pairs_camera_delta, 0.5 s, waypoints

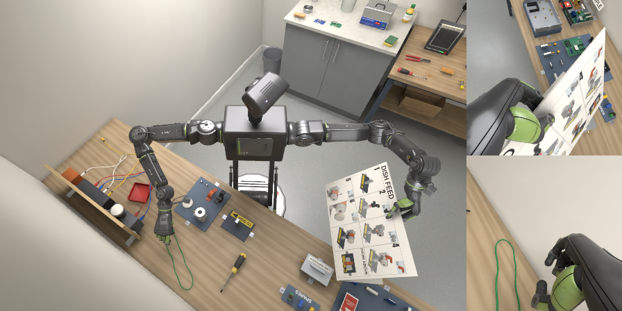R -294 389 1211, 1 79 61, -2 61 -79, 14, tips 17 27 106, 17 67 108, 7 43 74, -10 40 66, -22 39 60. L 578 221 959, -63 55 54, -71 -70 -11, 0, tips 22 -46 121, 23 -59 124, 6 -52 122, -10 -43 56, -22 -42 51. Base. Camera 1364, -5 -53 -85

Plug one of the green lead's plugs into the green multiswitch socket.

R: position x=+25 y=+6 z=+6 rotation rx=+10.7 ry=-16.7 rz=-25.8 grip=+1 thumb thumb_x=+0 thumb_y=+0 thumb_z=+0 index index_x=+0 index_y=+0 index_z=+0 middle middle_x=+0 middle_y=+0 middle_z=-1 ring ring_x=+0 ring_y=+0 ring_z=-1 little little_x=+1 little_y=+1 little_z=+0 | L: position x=+0 y=+0 z=-1 rotation rx=+0.0 ry=-0.2 rz=+0.1 thumb thumb_x=-3 thumb_y=-40 thumb_z=-33 index index_x=-4 index_y=+26 index_z=-14 middle middle_x=-2 middle_y=+18 middle_z=-12 ring ring_x=+0 ring_y=-1 ring_z=+0 little little_x=+1 little_y=+1 little_z=+1 | base forward=+0 left=+0 turn_left=+0.0
